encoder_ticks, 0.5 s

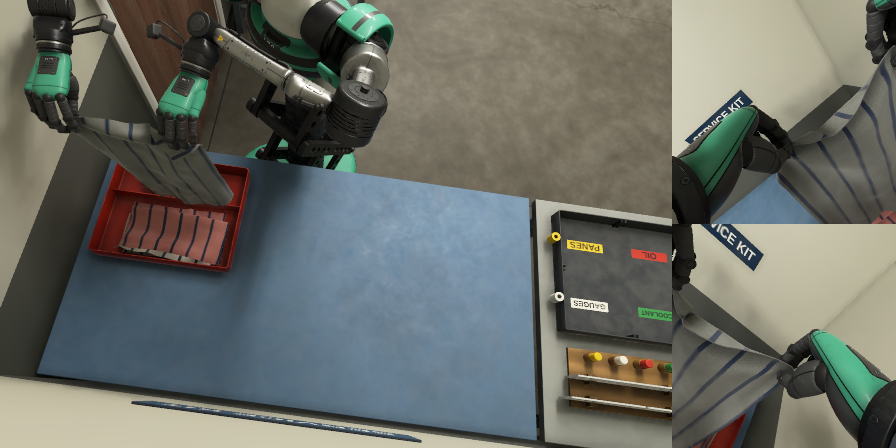R joints 102 48 -79 94 91 -45 8, 589 -71 1259, 32 29 -90, 66 61 43, 0, tips 14 44 121, 21 54 125, 4 56 124, -12 51 122, -28 53 109. L joints 126 35 -96 121 59 -104 100, 471 99 1260, 40 17 -90, -83 -36 -43, 0, tips 16 -45 122, 20 -57 125, 4 -57 124, -13 -52 122, -28 -54 109. Torso joints 326. Base. Camera 652 630 2083, -31 -19 -93, -67 74 7
3210,2591,1148,3121,3078,1537,2136,0,14,44,121,21,54,125,4,56,124,-12,51,122,-28,53,109,3483,2449,958,3424,2718,865,3184,0,16,-45,122,20,-57,125,4,-57,124,-13,-52,122,-28,-54,109,326,0,0,2048

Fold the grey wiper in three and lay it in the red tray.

3210,2591,1148,3121,3078,1537,2136,0,17,55,117,20,45,121,4,54,123,-13,51,122,-28,53,109,3483,2449,958,3424,2718,866,3183,0,19,-66,110,20,-42,118,4,-49,121,-13,-52,122,-28,-55,109,326,0,0,2048
